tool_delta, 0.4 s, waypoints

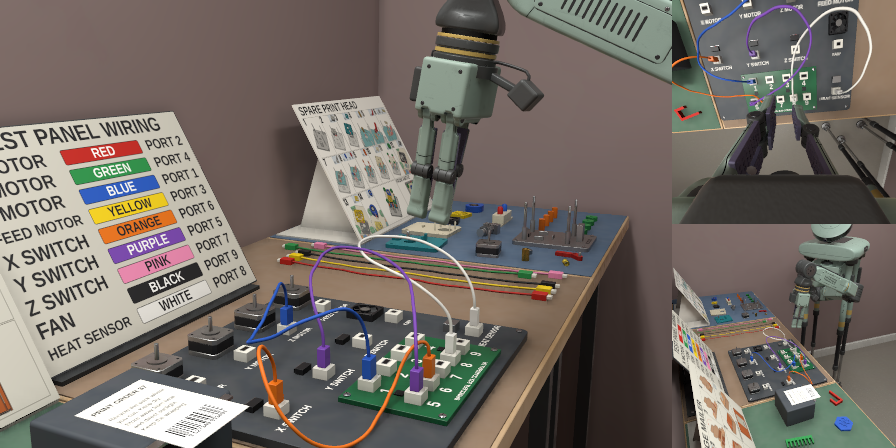R 108 147 774, -15 99 5, 55 4 83, 21. Base. Camera 1199, 0 22 98, 100 0 0

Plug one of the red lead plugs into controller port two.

R590570523500507563500 B500500500
